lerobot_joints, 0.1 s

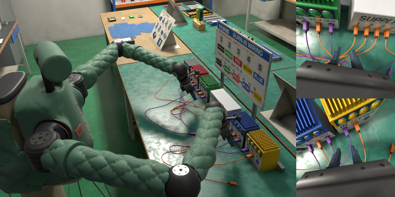R joints 94 28 -97 100 68 -75 74, 858 -2 92, 43 1 -90, 2 -100 0, 31. L joints 95 73 -98 118 70 -71 53, 742 431 91, 42 3 -91, 7 -100 0, 31. Torso joints 555. Camera 517 -1076 1024, -3 85 -52, 100 -1 -7
{"right_j1.pos": 94.4, "right_j2.pos": 28.3, "right_j3.pos": -97.5, "right_j4.pos": 99.9, "right_j5.pos": 68.0, "right_j6.pos": -75.5, "right_j7.pos": 74.3, "right_grip.pos": 28, "left_j1.pos": 94.9, "left_j2.pos": 72.6, "left_j3.pos": -97.6, "left_j4.pos": 117.8, "left_j5.pos": 69.6, "left_j6.pos": -70.8, "left_j7.pos": 53.0, "left_grip.pos": 28, "t1.pos": 554.6}

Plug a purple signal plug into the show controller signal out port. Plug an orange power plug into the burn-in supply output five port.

{"right_j1.pos": 94.9, "right_j2.pos": 31.8, "right_j3.pos": -97.7, "right_j4.pos": 102.2, "right_j5.pos": 67.8, "right_j6.pos": -77.1, "right_j7.pos": 77.4, "right_grip.pos": 28, "left_j1.pos": 95.8, "left_j2.pos": 69.6, "left_j3.pos": -98.4, "left_j4.pos": 120.8, "left_j5.pos": 69.2, "left_j6.pos": -71.5, "left_j7.pos": 55.7, "left_grip.pos": 28, "t1.pos": 550.8}
